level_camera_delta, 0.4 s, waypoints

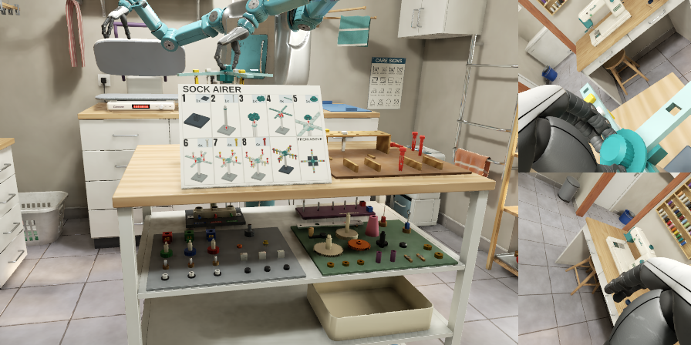R -657 -104 1927, 0 100 0, -59 0 -81, 96, tips 15 -12 123, 21 106 124, 4 106 125. L -112 15 1477, 0 100 0, 91 0 41, 24, tips 14 -28 124, 24 -68 126, 6 -66 124. Base. Camera 1208, 1 27 96, 100 -2 0

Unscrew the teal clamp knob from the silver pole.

R500500500 L500501499500400500485t506489497i499510497m500500500
